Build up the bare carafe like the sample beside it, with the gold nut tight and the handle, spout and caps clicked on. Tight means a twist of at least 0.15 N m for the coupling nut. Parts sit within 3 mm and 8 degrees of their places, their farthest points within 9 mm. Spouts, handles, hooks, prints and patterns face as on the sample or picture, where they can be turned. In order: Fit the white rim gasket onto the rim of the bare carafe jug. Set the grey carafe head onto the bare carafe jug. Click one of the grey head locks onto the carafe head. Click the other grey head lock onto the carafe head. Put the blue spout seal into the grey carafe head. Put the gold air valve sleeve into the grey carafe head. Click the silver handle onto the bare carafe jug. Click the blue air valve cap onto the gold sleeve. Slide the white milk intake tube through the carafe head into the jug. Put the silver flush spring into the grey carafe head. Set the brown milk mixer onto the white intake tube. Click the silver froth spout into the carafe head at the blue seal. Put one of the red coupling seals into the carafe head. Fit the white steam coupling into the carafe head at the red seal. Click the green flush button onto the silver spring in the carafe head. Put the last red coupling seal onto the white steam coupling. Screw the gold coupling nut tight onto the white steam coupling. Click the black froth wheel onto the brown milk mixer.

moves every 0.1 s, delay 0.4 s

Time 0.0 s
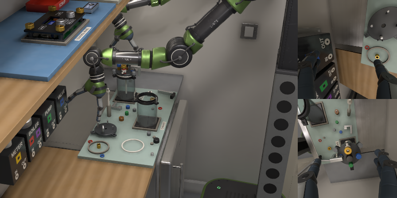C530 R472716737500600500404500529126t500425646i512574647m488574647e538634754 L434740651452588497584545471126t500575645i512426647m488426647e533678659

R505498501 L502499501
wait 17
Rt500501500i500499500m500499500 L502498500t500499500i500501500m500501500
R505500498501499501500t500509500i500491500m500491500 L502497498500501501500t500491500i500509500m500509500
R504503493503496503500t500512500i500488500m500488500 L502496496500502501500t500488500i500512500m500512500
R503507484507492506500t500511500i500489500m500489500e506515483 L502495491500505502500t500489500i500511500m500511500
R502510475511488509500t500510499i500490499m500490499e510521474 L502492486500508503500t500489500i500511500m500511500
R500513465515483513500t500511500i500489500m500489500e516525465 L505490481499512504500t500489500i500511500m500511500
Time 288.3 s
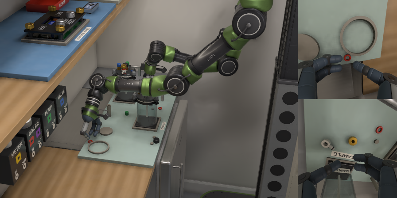C530 R498764741483597485521489403026t500478629i512521631m488521630e596726739 L439773646494599487461485409022t500520630i512481631m488481630e532704648

R503510515500480495500
R502509508500488497500
R502507504500494499500
hold
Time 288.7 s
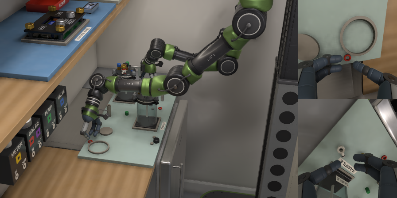C530 R502767751505599489566489426026t500478629i512521631m488521630e596727741 L439773646494599487461485409022t500520630i512481631m488481630e532704648

R501502501
R501500500500499500500
R501500500
hold
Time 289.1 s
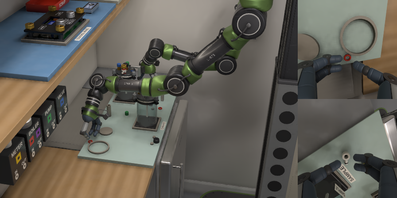C530 R503770755512599491578485439026t500478629i512521631m488521630e596726742 L439773646494599487461485409022t500520630i512481631m488481630e532704648

hold
hold
hold
hold
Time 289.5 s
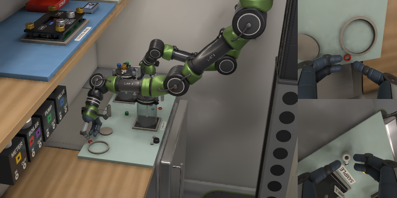C530 R503771755512599491579485441026t500478629i512521631m488521630e596726742 L439773646494599487461485409022t500520630i512481631m488481630e532704648

R501499499
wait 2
L501506499t500498499i500501499
L501512499t500496498i500503499m500502499
L501516499t500499499i500501499m500501500
L501515499t500497498i500503499m500503499
L501510499t500499501i500502501m500502501
Lt500499500i500501500m500501500
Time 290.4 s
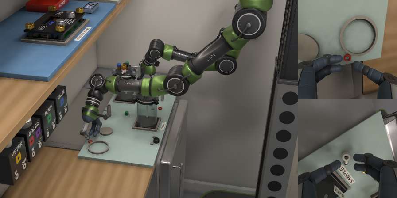C530 R503771755512599491579485441026t500478629i512521631m488521630e596726742 L439774646494599487461485409021t500520629i512481631m488481630e532704648

Lt500497499i500503499m500502499
Lt500494497i500505498m500504498
Lt500501501i500500501m500500501
Lm500499502
